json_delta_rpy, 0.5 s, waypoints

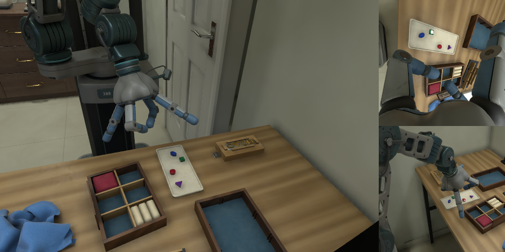R 524 46 123, 44 14 -89, 76 -58 28, 21, tips 0 -20 127, 124 0 139, 0 20 127, -124 0 139. Camera 1005 -77 512, -73 36 -59, 40 92 6

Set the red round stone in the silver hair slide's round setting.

{"arm": {"position": {"x": 9.1, "y": 11.2, "z": -20.5}, "rotation": {"roll": -1.2, "pitch": 6.6, "yaw": -3.1}, "thumb": {"thumb_x": 0.0, "thumb_y": -0.2, "thumb_z": 0.1}, "index": {"index_x": -0.2, "index_y": 0.0, "index_z": 0.2}, "middle": {"middle_x": 0.0, "middle_y": 0.7, "middle_z": -0.2}, "ring": {"ring_x": 0.1, "ring_y": 0.0, "ring_z": 0.2}}}
